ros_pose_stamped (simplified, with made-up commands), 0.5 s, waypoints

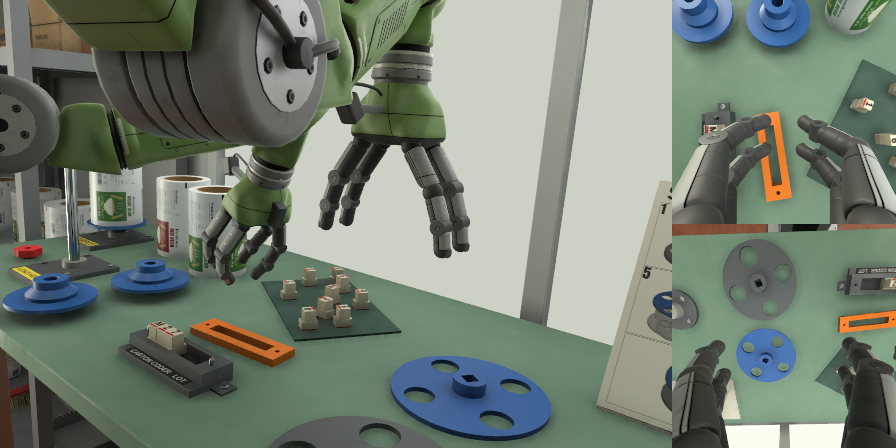R 367 -127 213, 0 0 -100, 0 100 0, 126, tips 18 -74 147, 18 74 147, -18 74 147, -18 -74 147. L 392 150 103, 3 42 -91, 100 -9 -1, 28, tips 18 22 147, 18 -22 146, -18 -22 147, -18 22 147. Base. Camera -105 -446 335, 75 63 -21, 65 -76 5
right_pose: {position: {x: 0.3669, y: -0.1273, z: 0.2134}, orientation: {x: 0.000, y: -1.000, z: 0.000, w: 0.000}}
right_gripper: {position: 0.1261}
right_thumb: {thumb_x: 0.0184, thumb_y: -0.0739, thumb_z: 0.1467}
right_index: {index_x: 0.0184, index_y: 0.0737, index_z: 0.1467}
right_middle: {middle_x: -0.0184, middle_y: 0.0737, middle_z: 0.1467}
right_ring: {ring_x: -0.0184, ring_y: -0.0737, ring_z: 0.1467}
left_pose: {position: {x: 0.3918, y: 0.1504, z: 0.1029}, orientation: {x: -0.722, y: -0.658, z: -0.155, w: 0.150}}
left_gripper: {position: 0.0284}
left_thumb: {thumb_x: 0.0184, thumb_y: 0.0221, thumb_z: 0.1466}
left_index: {index_x: 0.0184, index_y: -0.0222, index_z: 0.1465}
left_middle: {middle_x: -0.0184, middle_y: -0.0222, middle_z: 0.1468}
left_ring: {ring_x: -0.0184, ring_y: 0.0225, ring_z: 0.1466}
base: {forward: 0.0000, left: 0.0000, turn_left: 0.000}

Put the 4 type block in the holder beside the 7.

right_pose: {position: {x: 0.3672, y: -0.1272, z: 0.2132}, orientation: {x: 0.000, y: -1.000, z: 0.000, w: 0.001}}
left_pose: {position: {x: 0.5850, y: 0.1617, z: 0.0852}, orientation: {x: -0.776, y: -0.592, z: -0.171, w: 0.132}}
left_gripper: {position: 0.0280}
left_thumb: {thumb_x: 0.0184, thumb_y: 0.0222, thumb_z: 0.1465}
left_index: {index_x: 0.0184, index_y: -0.0223, index_z: 0.1464}
left_middle: {middle_x: -0.0184, middle_y: -0.0220, middle_z: 0.1463}
left_ring: {ring_x: -0.0184, ring_y: 0.0219, ring_z: 0.1461}
base: {forward: 0.0000, left: 0.0001, turn_left: 0.000}
